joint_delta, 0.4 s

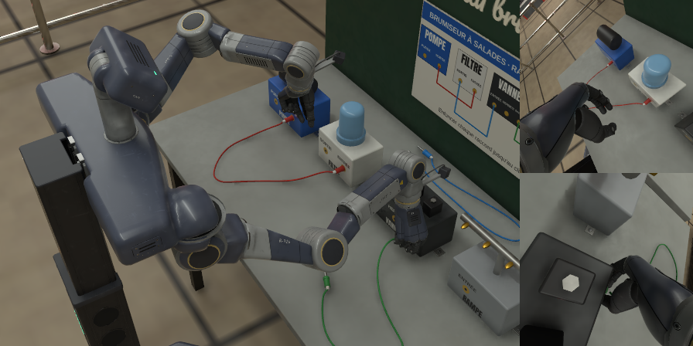R joints 8 64 -37 37 20 -101 110, 638 -201 59, 5 40 -92, -15 -90 -40, 16, tips 15 33 124, 24 63 125, 6 64 125, -10 41 62, -21 40 56. L joints 19 108 -88 77 88 -109 140, 531 104 283, 8 -27 -96, -13 -96 26, 25, tips 15 -27 124, 23 -66 125, 6 -66 125, -10 -40 66, -21 -39 59. Torso joints 615. Base. Camera -179 -1061 1393, 32 65 -69, 88 -48 -5

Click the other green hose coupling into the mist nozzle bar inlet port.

R547497464611514433460509t500493501i499504500m500504501r500500502l500500502 L501500501502501500501499t500500500i500500500m500500500r500500500l499500500 B500500500
